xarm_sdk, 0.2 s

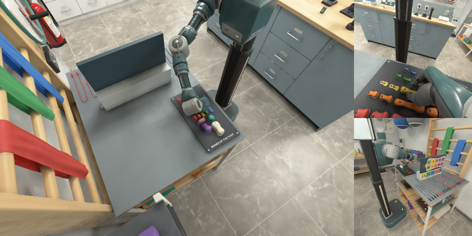R 410 110 834, -7 -41 -91, -96 27 -5, 0, tips 16 35 125, 16 56 126, 7 44 67, -10 42 60, -22 40 54. Base. Camera 851 473 1692, -30 -38 -88, -76 65 -2
arm.set_servo_cartesian([409.8, 110.1, 834.2, -177.0, -24.7, -106.7])
arm.set_gripper_position(0)
arm.move_thumb(16.3, 35.2, 125.0)
arm.move_index(16.0, 55.7, 126.2)
arm.move_middle(6.8, 43.6, 67.3)
arm.move_ring(-9.9, 41.9, 59.5)
arm.move_little(-21.7, 40.1, 54.2)
base.move(0.0, 0.0, 0.0)

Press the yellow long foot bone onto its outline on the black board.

arm.set_servo_cartesian([409.9, 110.9, 829.8, -177.0, -24.6, -106.7])
arm.move_thumb(16.6, 42.2, 123.0)
arm.move_index(17.0, 48.8, 124.1)
arm.move_middle(6.8, 43.6, 67.4)
arm.move_ring(-9.9, 42.1, 58.9)
arm.move_little(-21.2, 40.5, 53.9)
base.move(-0.1, 0.1, 0.0)
